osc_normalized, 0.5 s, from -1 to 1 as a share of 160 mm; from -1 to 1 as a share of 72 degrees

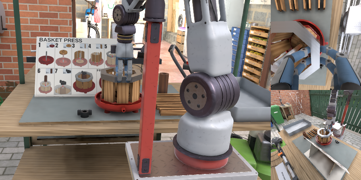R 661 200 168, 7 0 -100, -100 -2 -7, 18, tips 18 -17 147, 18 17 146, -18 16 146, -18 -18 146. Base. Camera -410 334 472, 94 -16 -31, -16 -99 5

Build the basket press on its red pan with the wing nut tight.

[0.001, -0.001, 0.042, 0.000, 0.004, 0.000, 0.58, 0.001, -0.071, 0.009, 0.000, 0.083, 0.010, 0.000, 0.082, 0.012, 0.000, -0.086, 0.015, 0.000, 0.000, 0.000]
